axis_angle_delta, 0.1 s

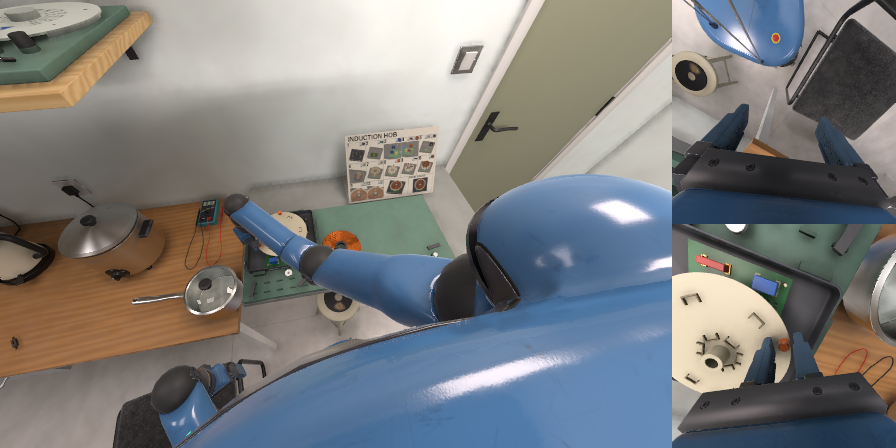R 602 38 882, -1 0 -100, -22 97 0, 28. L 221 248 861, 0 0 -100, -20 98 0, 94. Base. Camera 94 -32 1620, 51 -26 -82, -45 -89 0

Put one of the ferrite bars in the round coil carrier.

right position: -0.1 0.0 1.1
left position: 0.0 0.0 0.0
base: 0.0 0.0 0.0
